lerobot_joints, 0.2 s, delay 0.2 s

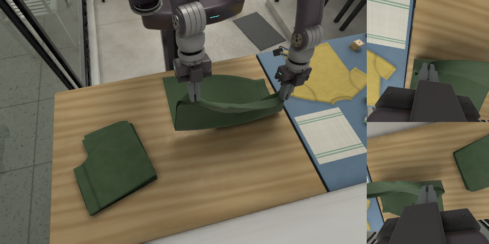R joints -10 20 16 95 -5 31 14, 531 -118 298, 31 1 -95, 1 -100 0, 5. L joints 5 37 13 97 3 19 -8, 535 230 184, 25 1 -97, 0 -100 -1, 5. Torso joints 780. Base. Camera 874 -232 841, -44 10 -89, 24 97 -1
{"right_j1.pos": -10.0, "right_j2.pos": 19.7, "right_j3.pos": 16.2, "right_j4.pos": 94.6, "right_j5.pos": -5.5, "right_j6.pos": 31.4, "right_j7.pos": 13.9, "right_grip.pos": 6, "left_j1.pos": 5.4, "left_j2.pos": 36.7, "left_j3.pos": 12.7, "left_j4.pos": 96.9, "left_j5.pos": 3.2, "left_j6.pos": 19.0, "left_j7.pos": -8.3, "left_grip.pos": 6, "t1.pos": 780.0, "forward.pos": 0.0, "left.pos": 0.0, "turn_left.pos": 0.0}

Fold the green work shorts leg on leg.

{"right_j1.pos": -8.8, "right_j2.pos": 22.1, "right_j3.pos": 15.2, "right_j4.pos": 91.5, "right_j5.pos": -4.6, "right_j6.pos": 32.8, "right_j7.pos": 12.0, "right_grip.pos": 7, "left_j1.pos": 4.5, "left_j2.pos": 38.9, "left_j3.pos": 11.6, "left_j4.pos": 93.6, "left_j5.pos": 2.2, "left_j6.pos": 21.0, "left_j7.pos": -6.3, "left_grip.pos": 5, "t1.pos": 780.0, "forward.pos": -13.0, "left.pos": 6.2, "turn_left.pos": 0.0}
